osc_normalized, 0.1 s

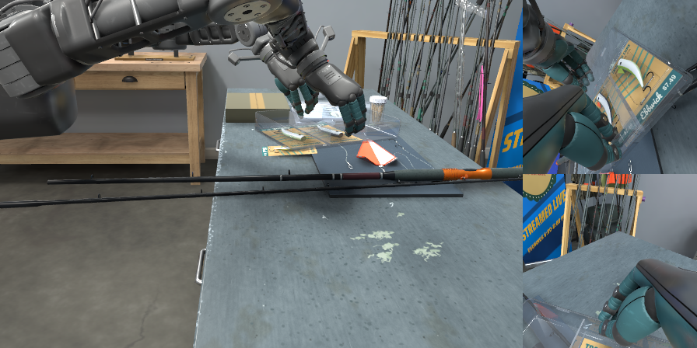R 620 -208 166, 46 5 -89, 10 -99 0, 0, tips 15 38 124, 21 50 125, 4 51 124, -13 51 122. L 576 -34 156, 45 5 -89, -11 99 0, 0, tips 16 -39 124, 24 -51 126, 4 -52 125, -13 -49 121. Base. Camera 131 -988 410, 32 87 -37, 94 -34 1

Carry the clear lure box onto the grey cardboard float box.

[0.000, 0.000, 0.000, 0.000, 0.000, 0.000, 0.99, 0.000, 0.000, 0.000, 0.000, 0.000, 0.000, 0.000, 0.000, 0.000, 0.000, 0.000, 0.000, 0.000, 0.000, 0.000, 0.000, 0.000, 0.000, 1.00, 0.000, 0.000, 0.000, 0.000, 0.000, 0.000, 0.000, 0.000, 0.000, 0.000, 0.000, 0.000, 0.071, -0.023, 0.091]
